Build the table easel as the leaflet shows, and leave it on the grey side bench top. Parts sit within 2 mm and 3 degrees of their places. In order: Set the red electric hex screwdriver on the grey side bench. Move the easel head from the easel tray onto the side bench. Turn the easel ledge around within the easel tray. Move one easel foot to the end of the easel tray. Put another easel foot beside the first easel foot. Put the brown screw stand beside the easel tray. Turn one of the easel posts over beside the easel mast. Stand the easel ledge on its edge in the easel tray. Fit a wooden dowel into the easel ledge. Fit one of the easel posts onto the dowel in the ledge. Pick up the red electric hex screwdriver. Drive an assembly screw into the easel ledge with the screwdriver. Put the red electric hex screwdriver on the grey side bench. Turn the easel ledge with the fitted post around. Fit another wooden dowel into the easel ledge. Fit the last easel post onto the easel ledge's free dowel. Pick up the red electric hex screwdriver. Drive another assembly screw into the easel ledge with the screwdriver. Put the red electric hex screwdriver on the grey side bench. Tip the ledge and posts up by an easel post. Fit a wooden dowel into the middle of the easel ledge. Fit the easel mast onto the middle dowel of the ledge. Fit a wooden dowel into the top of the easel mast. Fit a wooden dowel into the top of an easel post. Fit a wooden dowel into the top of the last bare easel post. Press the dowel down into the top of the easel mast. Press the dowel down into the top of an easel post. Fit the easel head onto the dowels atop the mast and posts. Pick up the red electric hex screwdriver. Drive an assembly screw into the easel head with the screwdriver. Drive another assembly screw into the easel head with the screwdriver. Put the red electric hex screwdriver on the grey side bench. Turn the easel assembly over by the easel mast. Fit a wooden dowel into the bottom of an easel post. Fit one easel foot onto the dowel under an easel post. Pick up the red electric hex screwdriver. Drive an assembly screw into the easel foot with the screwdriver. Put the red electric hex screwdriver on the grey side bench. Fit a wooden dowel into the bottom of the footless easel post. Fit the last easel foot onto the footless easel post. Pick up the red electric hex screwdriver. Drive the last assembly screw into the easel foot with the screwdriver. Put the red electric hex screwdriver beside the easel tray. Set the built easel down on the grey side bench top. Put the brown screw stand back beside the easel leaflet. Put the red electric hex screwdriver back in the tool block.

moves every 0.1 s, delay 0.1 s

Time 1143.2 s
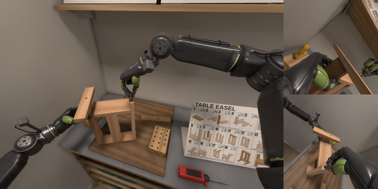C538 R488573342500600500404500527000t515541625i524555626m506553626r490540562l478540556e583534312 L439596340598500520520502402053t515486624i521418625m504418625r488418622l473423609e384607232 E487538

R502502500499499500500
hold
hold
hold
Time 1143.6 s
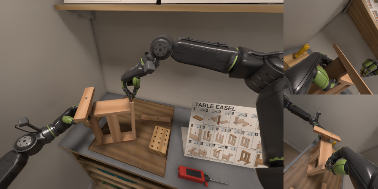C538 R488574343500600498403501526000t515541625i524555626m506553626r490540562l478540556e583535312 L439596340598500520520502402053t515486624i521418625m504418625r488418622l473423609e384607232 E487538

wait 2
R501500499
R500501499500501499500
R500502500
R501501500500500500500e499498500
R501502499
